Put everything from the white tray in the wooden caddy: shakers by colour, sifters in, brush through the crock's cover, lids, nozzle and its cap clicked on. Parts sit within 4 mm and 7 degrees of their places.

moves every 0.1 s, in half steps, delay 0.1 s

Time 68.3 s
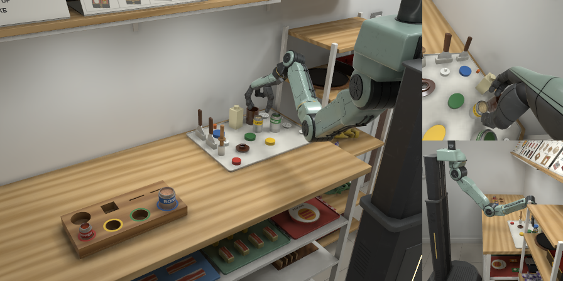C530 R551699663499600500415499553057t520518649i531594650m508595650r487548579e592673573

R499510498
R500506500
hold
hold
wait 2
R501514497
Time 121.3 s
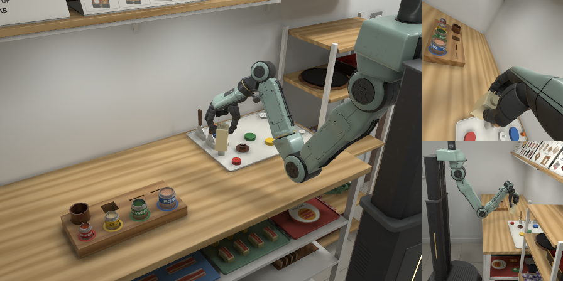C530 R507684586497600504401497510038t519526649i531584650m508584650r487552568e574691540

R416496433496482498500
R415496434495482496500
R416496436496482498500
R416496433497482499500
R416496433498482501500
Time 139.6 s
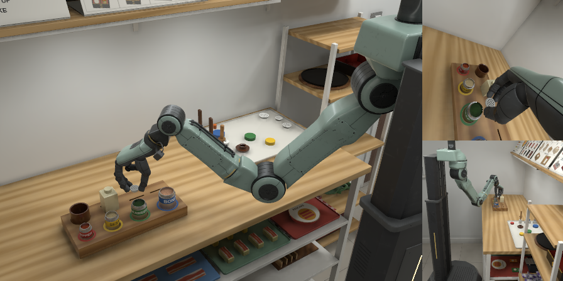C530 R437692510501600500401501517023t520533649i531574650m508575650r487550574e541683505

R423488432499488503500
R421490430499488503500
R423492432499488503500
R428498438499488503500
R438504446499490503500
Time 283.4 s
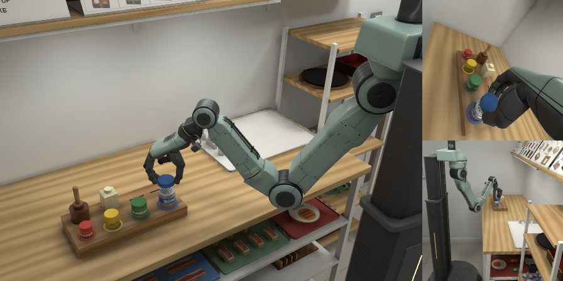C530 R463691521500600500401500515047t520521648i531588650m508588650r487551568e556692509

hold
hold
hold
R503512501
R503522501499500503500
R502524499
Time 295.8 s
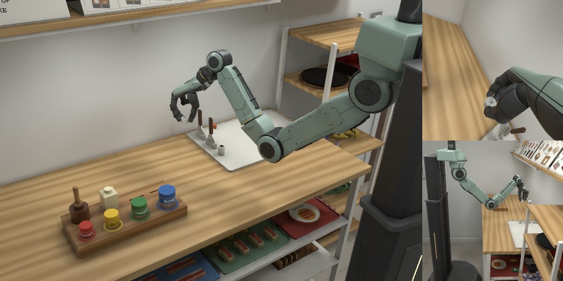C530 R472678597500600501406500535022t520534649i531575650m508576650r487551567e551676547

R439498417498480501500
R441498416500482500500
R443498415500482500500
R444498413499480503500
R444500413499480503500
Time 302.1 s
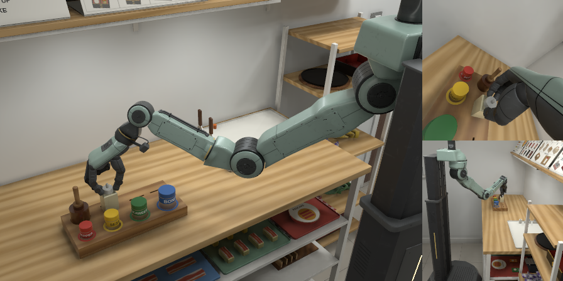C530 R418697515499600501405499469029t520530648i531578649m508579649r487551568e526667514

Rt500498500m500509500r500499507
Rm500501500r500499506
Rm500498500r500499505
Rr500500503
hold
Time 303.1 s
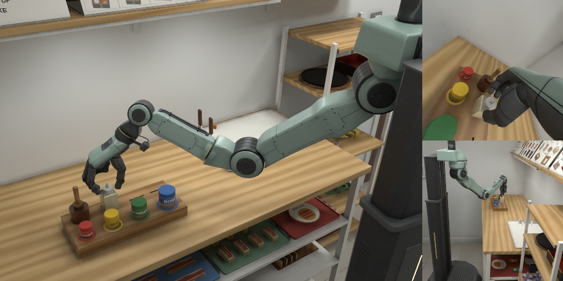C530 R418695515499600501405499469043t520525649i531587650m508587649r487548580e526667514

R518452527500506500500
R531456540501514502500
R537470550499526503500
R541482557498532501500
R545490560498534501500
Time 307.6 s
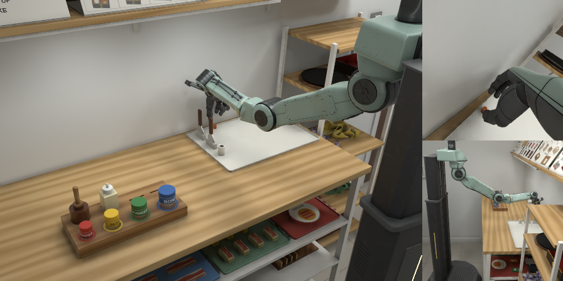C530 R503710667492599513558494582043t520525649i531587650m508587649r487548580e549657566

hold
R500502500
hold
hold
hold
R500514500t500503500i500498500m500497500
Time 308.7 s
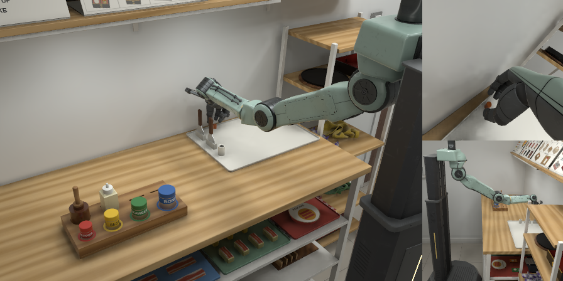C530 R503718667492599513557494582033t520530649i531583650m508582649r487548580e549657566

R500510500t500503499i499499500m500499500
Rt501512497i499495499m500495498r500501497
Rt500499500i500501500m500500501r499500500
Rt500505499i500498499m500497499r500500499
Rt499495502i500501501m500501501r500500502
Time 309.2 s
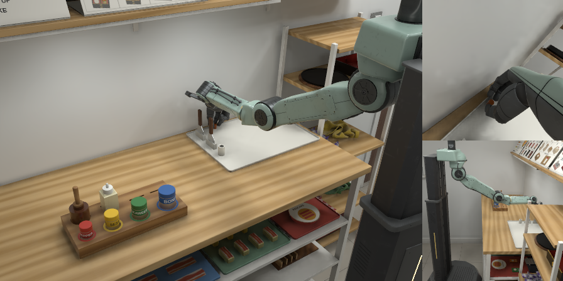C530 R503721667492599513557494582019t520539647i530577649m508577649r486549578e548657566

Rt499500501i500498501m500497501
Rt500501501i500498501m500497501r500500501
Rt500504500i500496500m500495500
Rt500504500i500495500m500494500
Rt500504500i500495500m500495500
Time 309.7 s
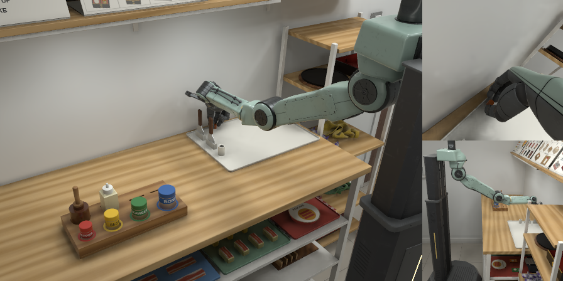C530 R503721667492599513557494582016t520539648i531575650m508573650r486549580e548657566

Rt500504500i500495500m500495500
Rt500499500i500494500m500499500
Ri500494500
Ri500494500
Rt500502499i500497499m500498499
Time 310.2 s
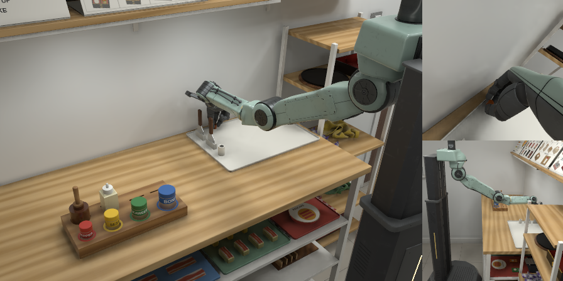C530 R503721667492599513557494582010t520539649i531567651m508570650r486549580e549657566

Rt500508498i499498498m500496498r500500499
Rt501514497i499496498m499494498r500500496
Rt502516495i499494498m499493497
R500498500m499492497r500500496
R500480500500498500500i498493497r500500497
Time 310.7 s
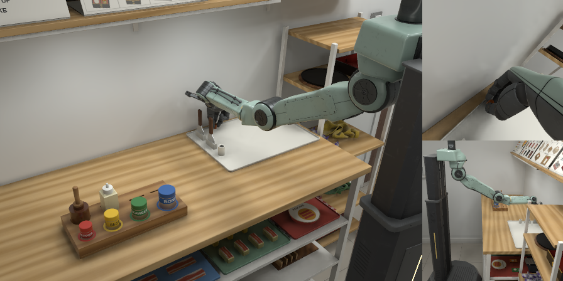C530 R503721667492599513557494582005t520543648i531566650m508569650r486549576e548657566

R500458500500494500500t500513496m500491496r500500497
R499434498501490502500r500501497
R497418495500486500500
R493408483500482500500r500501497
R484406472500478500500
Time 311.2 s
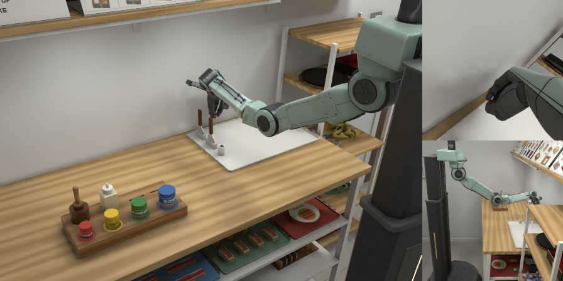C530 R503705666490599513550494587005t520542648i530565649m508568650r486550571e551661564

R472416454499476498500i499494498r500501497
R465428437499476498500
R458446425498476501500
R451462417498478501500
R448476412499480498500
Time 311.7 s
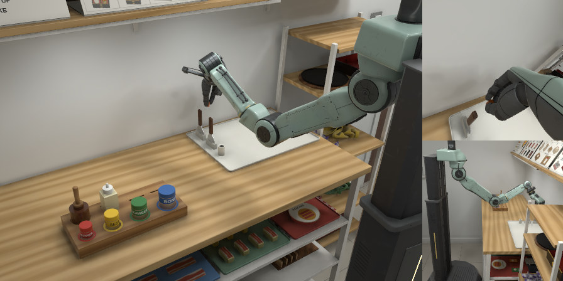C530 R494685650487599511529493595005t520542648i531565650m508568650r486551568e550667558

R448486408499480498500
R448490408498482501500
R446492409497482499500
R447490411497482499500
R449490410498482501500
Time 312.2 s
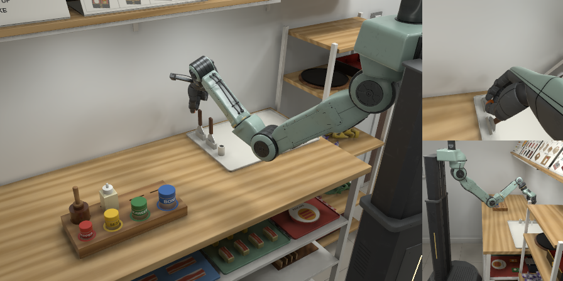C530 R480681624486599508511493599005t520542648i531565650m508568650r486551568e546673546

R448490408498480501500
R448490408499480498500
R449490410499482498500
R447490411498482501500
R447488411498482501500
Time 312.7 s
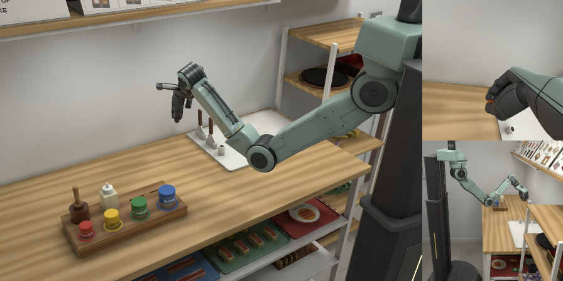C530 R466678599485599506494493600005t520542648i531565650m508568650r486551568e541676534

R449488410498482501500
R449488410500480500500
R449488410499480498500
R449488410497482499500
R450490411498482501500
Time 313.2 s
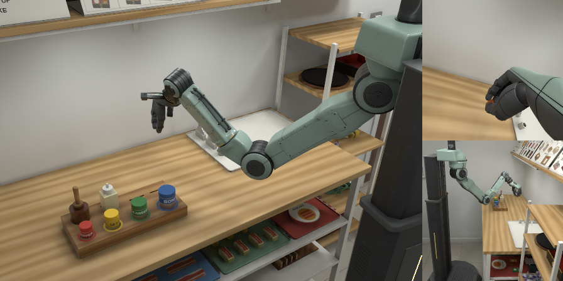C530 R451675573485599503476494597005t520542648i531565650m508568650r486551568e536675523

R450490411500482500500
R449488410500482500500
R449488410498480501500
R449490410498480501500
R450490411498482501500
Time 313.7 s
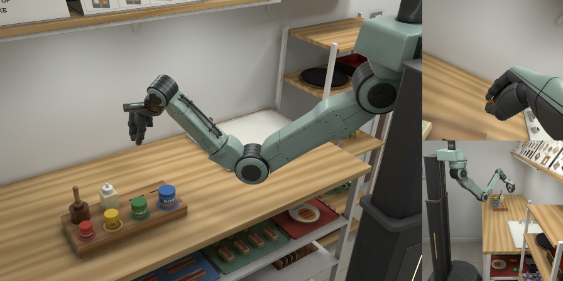C530 R437672547485599500459494591005t520542648i531565650m508568650r486551568e529671512

R450490411498482501500
R449494410500480500500
R450498411501480502500
R457512419498480501500
R463524434498480501500
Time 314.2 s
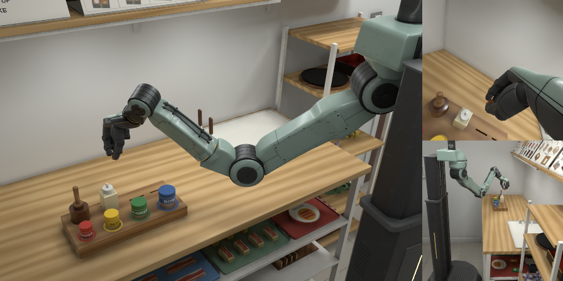C530 R423671522485599497443494582005t520542648i531565650m508568650r486551568e523666502

R479536464499486503500
R493544488
R500542500498498501500
R501530502
R503518501
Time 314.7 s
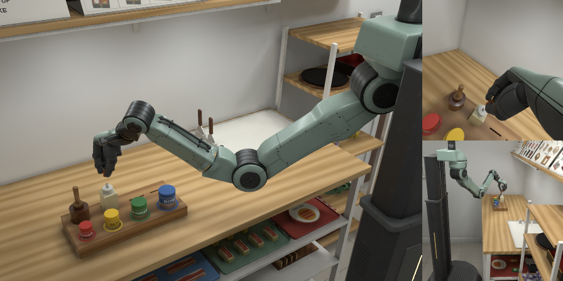C530 R419681515485599495436494576005t520542648i531565650m508568650r486551568e525668498

hold
R500500500
hold
R501500502
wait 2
R500500500
hold
Rt499514496r500501499
hold
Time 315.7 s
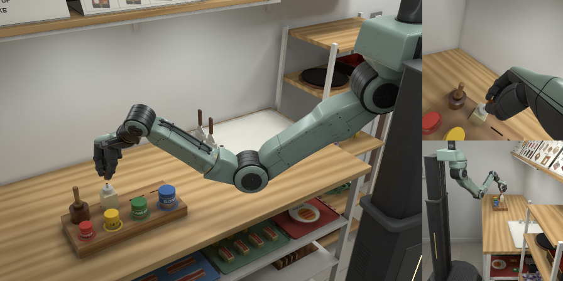C530 R419682515485599495436494577005t520542648i531565650m508568650r486551568e526669498

R500504500503500498500
R497508499507500496500
R497510499509500495500
R497510499510500497500
R497514499506500499500
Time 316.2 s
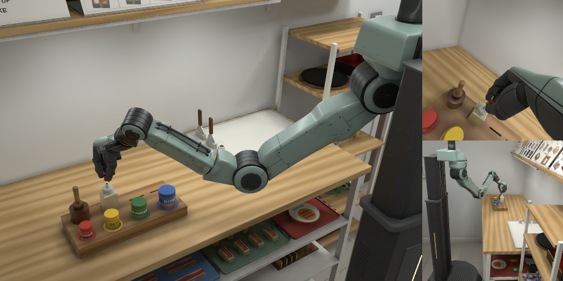C530 R418684515488599500436492576005t520542648i531565650m508568650r486552567e525668497

R500520500502500499500
R501520502
R500520500
R500520500
R500518500
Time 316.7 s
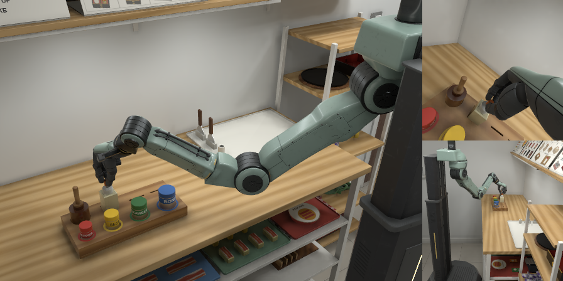C530 R418690515489599502436491576005t520542648i531565650m508568650r486552567e526669497

R501516502
R503514501
R502522499
R500530500
R500528500
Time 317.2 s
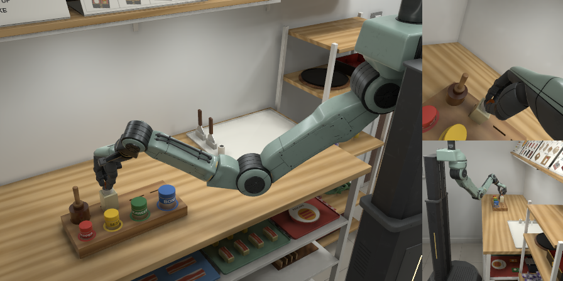C530 R418692515488599502436490576004t519543648i531565649m508567649r486552567e528670497

R500522500
R500508500
R500494500
R500488500
R502484499
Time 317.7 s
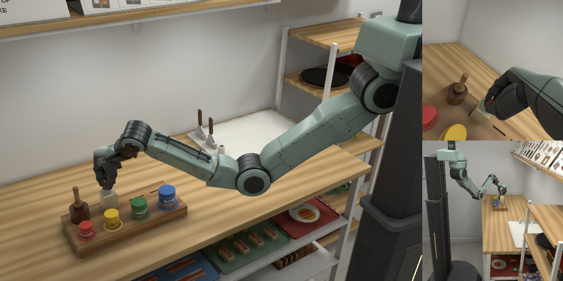C530 R418692515489599502436491576005t519542648i531565649m508567649r486552567e527670497

R502486499
hold
hold
Rt501515495
hold
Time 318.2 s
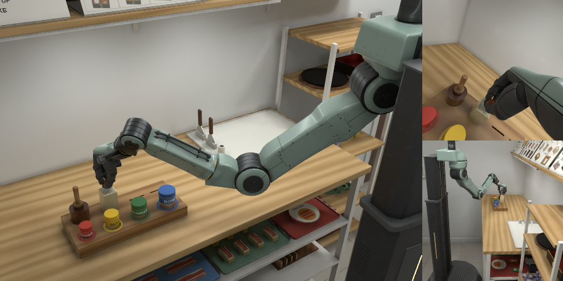C530 R418690515489599502436491576005t519542648i531565649m508567649r486552567e527670497

hold
R503504501
R500512500
R500510500
hold
hold
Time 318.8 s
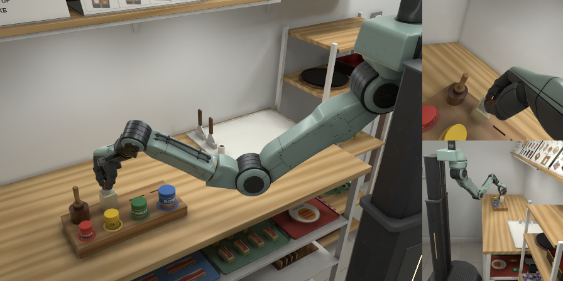C530 R418692515489599502436491576004t519542648i531565649m508567649r486552567e527670497

Rt501511497i499496499m500494498
Rt500504499i500499500m500498499
Rt500499500i500500499m500500499
Ri500500499m500501500
Rt500499500i500501500
Ri500501500m500501500
Rt500497500i499503500m500503500
Rt500494500i499510500m500508500r500499504
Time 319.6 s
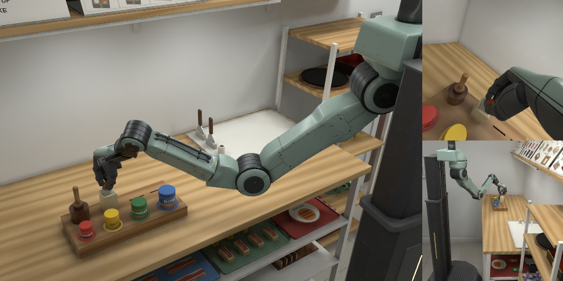C530 R418692515489599502436491576009t520540649i532567650m508570649r486552567e527670497

Rt500491500i499515500m500512500r500497507
Rt500490500i500514500m500512500r500497508
Rt500489500i500511500m500510500r500499507
Rt500489500i500509501m500509501r500500505
Rt500489500i500509500m500510500r500500503
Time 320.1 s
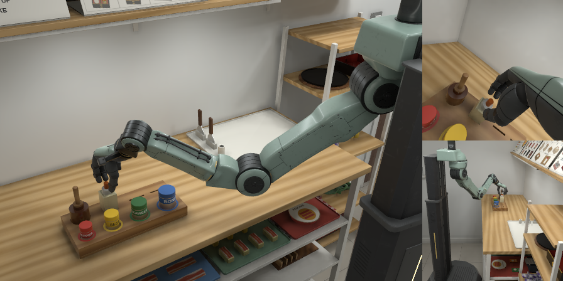C530 R418692515489599502436491576041t519526649i531586650m508586650r486549577e527670497

Rt500489500i500510500m500510500
Rt500490500i500510500m500510500r500500501
Rt500494500
hold
hold
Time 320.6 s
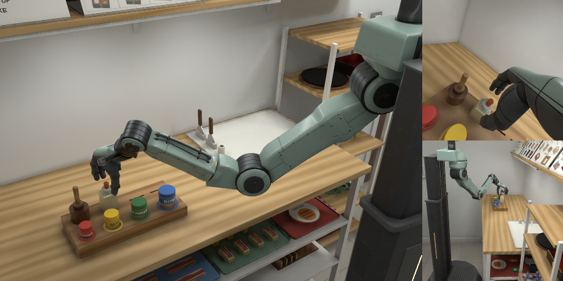C530 R418692515489599502436491576069t519512649i531600650m509600650r486549580e527670497

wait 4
R501494502
R502480503500498500500
R508466509501494497500
R524466532500486496500
R540470555500478496500
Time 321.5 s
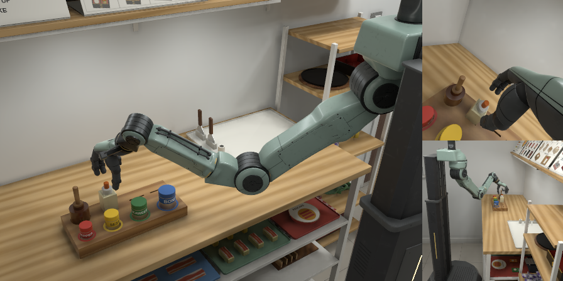C530 R419687517490599502433492574070t519512649i531600650m509600650r486549580e527670497

R554478575501476495500
R558484582500476493500
R560490585499476494500
R559490584499476494500
R559492584500476493500
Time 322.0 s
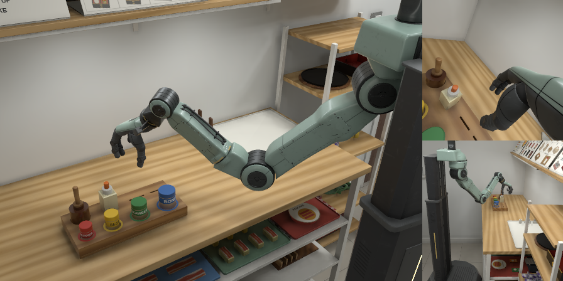C530 R435682538494600501417495556070t519511649i531600650m509600650r486549580e534676511

R560494581500478493500
R552494572499480494500
R542492559500484496500
R530494543500488496500
R521498527501492497500
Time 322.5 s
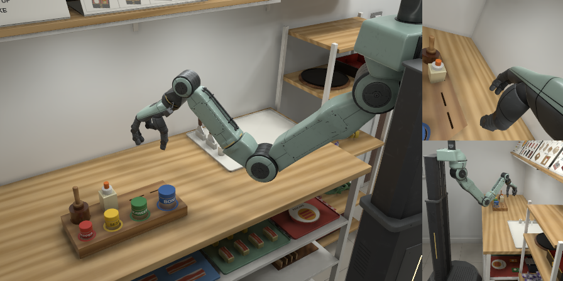C530 R449680558499600500408499539070t519511649i531600650m509600650r486549580e540678524

R509498515
R503500505
R500500500499500498500
hold
hold
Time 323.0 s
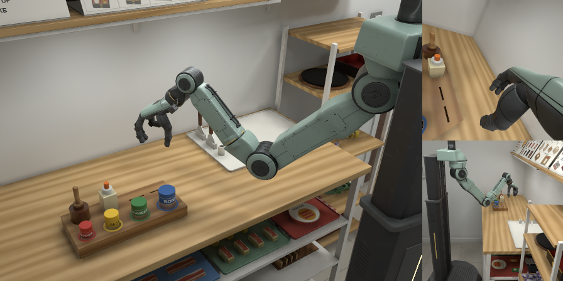C530 R451680560500600500407500537070t519511649i531600650m509600650r486549580e541678527

Rt500497501i499504501m499494498
Rt500490501i496512501m498478487
Rt500482500i493515501m498457463
Rt500481498i493518498m500462454
Rt500487498i493512497m501480459
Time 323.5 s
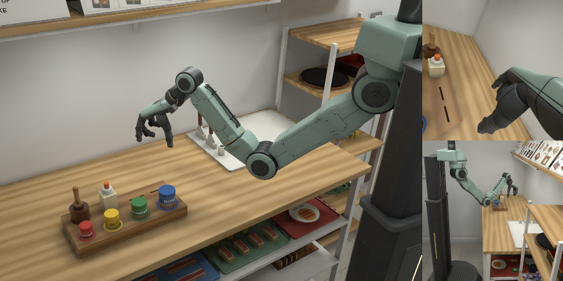C530 R451680560500600500407500537074t519496650i525616651m507563622r486549580e541678527

Ri497506498m501495482
Ri498502499m501498492
Rm500500495
R500498500t500506501i499499500
R506486506500496500500t500510501i499497501m500501498
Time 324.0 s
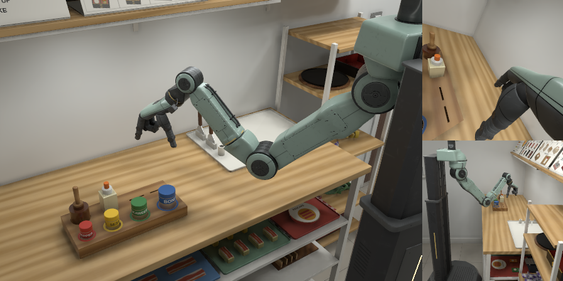C530 R451680560500600500407500537081t519488648i520623649m508552590r486549580e541678527

R514472515503490501500t500511501i499494501
R527472538503482501500t500510500i500492500
R545482560503474501500t500510500i500491500
R557492576504470500500t500511500i500491500
R562498584504470500500t500511500i500491500
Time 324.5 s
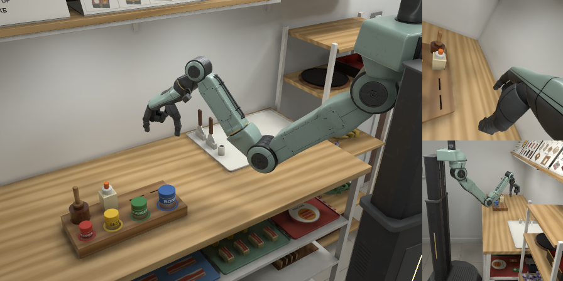C530 R458674570499600503402499521057t519505649i519611650m508553589r486549580e542676534

R564500585503470501500t500511500i500490500
R563502583503470501500t500510500i500490500
R562502584504472500500t500510500i500490500
R562504584504472500500t500509500i500490500
R562504582504472500500t500509500i500489500
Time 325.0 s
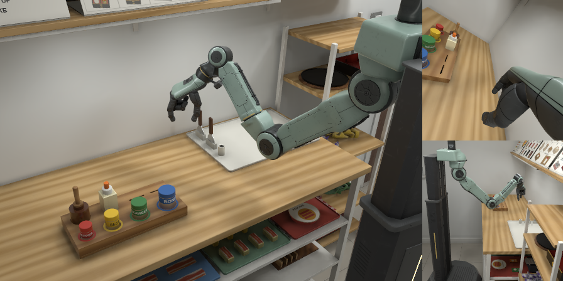C530 R475675594497600507400498492032t519522649i519595650m508553589r486549580e552674550

R563504583504472500500t500509500i500489500
R563504583504472500500t500503500i500494500
R562506584505470501500t501503500i501494500
R559510579504470500500t501502499i501495499
R553514571504474500500t501512497i502486497m500500498r500500498
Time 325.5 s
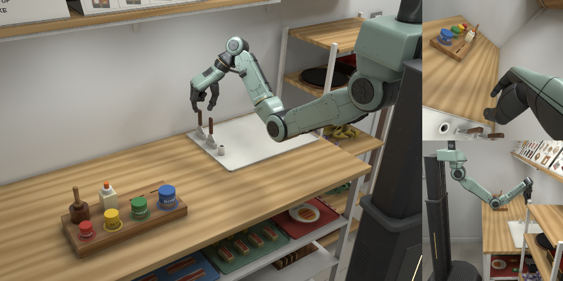C530 R493676618494599510407498464017t520531649i520582650m508553589r486549580e560667566

R538524549504480500500t500501500i500498500m500500501r500499500
R521532527503486501500t500503499i500496499m500499500r500500499
R509532511502492499500t500510498i501490497m500500497r500501497
R502526503502498499500t499497501i499504501m500500501r500500501
R500518500i499508502m500500502
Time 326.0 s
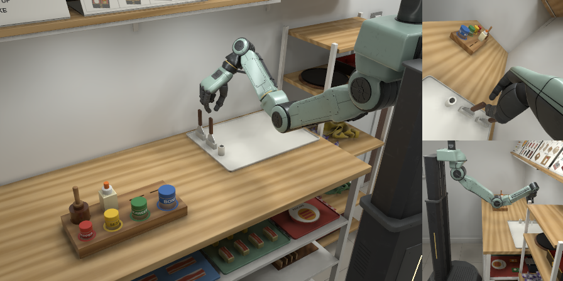C530 R500684628492599511413499450000t520542646i522569647m508552587r486549577e565663573

Rt500492502
R500502500
hold
hold
hold
R496514498
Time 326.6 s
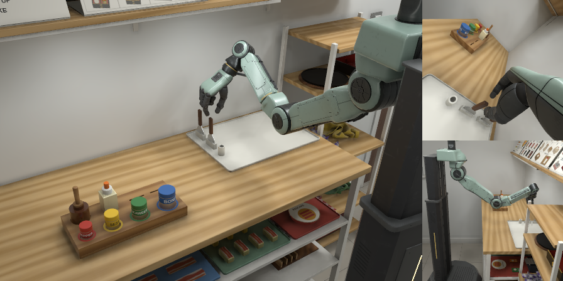C530 R500686628492599512413499450013t520533649i521579650m508552590r487548580e565664572

R494532497
R495542499
R497542499
R500536500
R500524500
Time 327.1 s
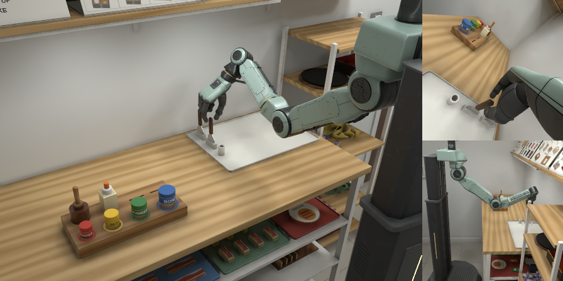C530 R499694628492599512413499450013t520533649i521579650m508552590r487548580e566666570

R500510500
hold
hold
Rt500503500i500499500
Rt500506500i500496500
Ri500496500
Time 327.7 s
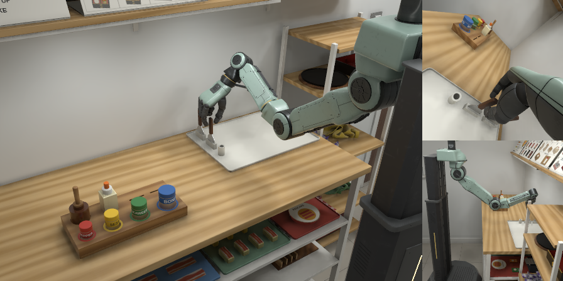C530 R499697628492599512413499450013t520534649i521579650m508552590r487548580e566667569

Rt499505500i500495500
Rt500504500i501495500
Rt500504500i501495500
Rt500505500i500495500
Rt500505500i500495500
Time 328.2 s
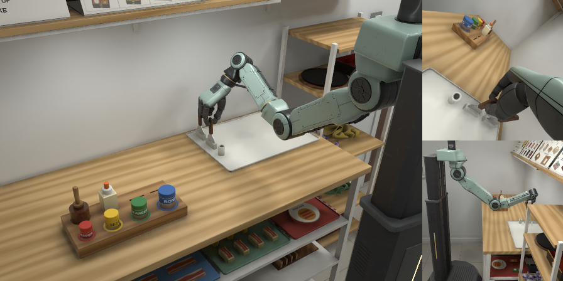C530 R499697628492599512413499450001t520541649i522571650m508552590r487548580e566667569

Rt500503499i500497499m500500499
R500502500t501507497i501492497m500500497r500501497
Rt501512495i502488495m500499496r500500496
Rm500500496
R500496500t501513496i502488496m500500496r500500497
